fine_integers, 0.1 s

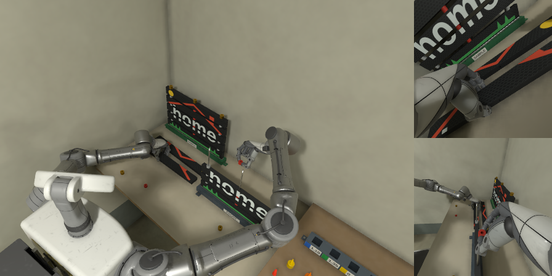R 680 -190 344, -43 26 -86, 49 87 1, 5, tips 17 36 122, 19 66 123, 7 48 70, -11 46 61. L 738 317 18, 0 0 -100, -99 13 0, 40, tips 14 -22 134, 24 -77 135, 6 -78 135, -11 -78 131. Base. Camera -131 -519 1270, 62 39 -68, 56 -83 4
68022,-18991,34370,-6648,-25419,-1979,497,1721,3560,12216,1865,6578,12339,686,4776,6983,-1093,4593,6143,73782,31660,1813,20756,-23536,-19,3987,1382,-2155,13389,2449,-7746,13532,632,-7777,13517,-1130,-7796,13124,0,0,0

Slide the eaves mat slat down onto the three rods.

68880,-21892,34263,-6341,-25424,-1781,0,1719,4018,12062,1937,6120,12165,684,4778,6975,-1094,4596,6135,73772,31642,1868,20754,-23533,-8,2522,1758,-5876,12125,2276,-5638,12936,662,-6597,13198,-1124,-7295,13025,-2,9,2
